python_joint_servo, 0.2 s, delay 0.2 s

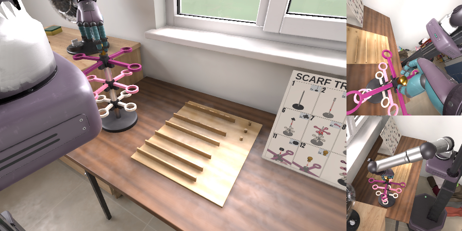R joints -76 66 -46 70 27 93 148, 377 346 323, 0 0 -100, -45 -89 0, 31, tips 15 24 124, 24 69 126, 6 70 126, -10 41 64, -22 40 58. Torso joints 892. Base. Camera 51 -325 563, 55 57 -61, 70 -71 -3
arm.servo_j([-1.335, 1.147, -0.808, 1.229, 0.471, 1.631, 2.584])
arm.gripper.move(0.031)
arm.move_thumb(0.015, 0.024, 0.124)
arm.move_index(0.024, 0.069, 0.126)
arm.move_middle(0.006, 0.070, 0.126)
arm.move_ring(-0.010, 0.041, 0.064)
arm.move_little(-0.022, 0.040, 0.058)
torso.move(0.892)
base.move(0.000, 0.000, 0.000)

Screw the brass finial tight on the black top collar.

arm.servo_j([-1.509, 1.058, -0.796, 1.435, 0.187, 1.279, 2.139])
arm.move_index(0.024, 0.069, 0.125)
arm.move_ring(-0.010, 0.041, 0.066)
arm.move_little(-0.021, 0.040, 0.059)
